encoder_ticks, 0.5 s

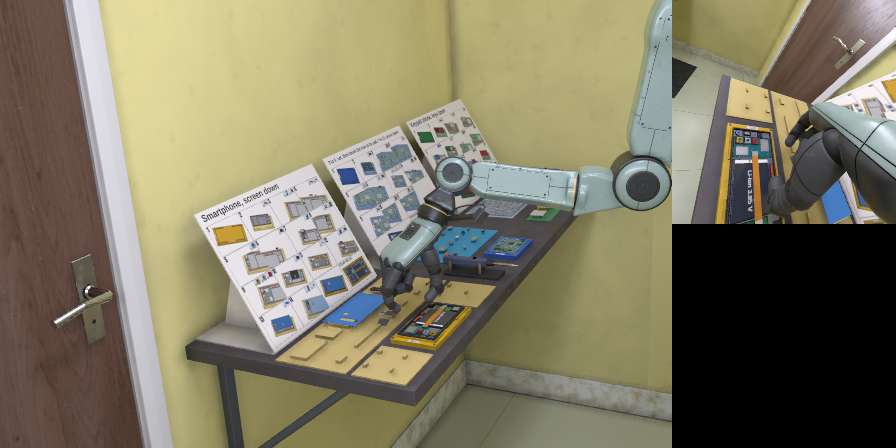R joints -18 4 96 25 -71 -43, 511 245 49, 0 1 -100, 51 86 1, 35, tips 21 19 137, 20 94 140, 8 52 90, -13 48 79. Torso joints 770. Base. Camera -142 1501 649, 52 -80 -29, -85 -52 -9
1840,2089,3136,2334,1237,1557,35,21,19,137,20,94,140,8,52,90,-13,48,79,770,0,0,2048

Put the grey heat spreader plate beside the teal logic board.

1805,2068,3154,2185,1327,1821,15,22,32,128,23,81,131,7,52,90,-13,48,80,770,0,0,2048
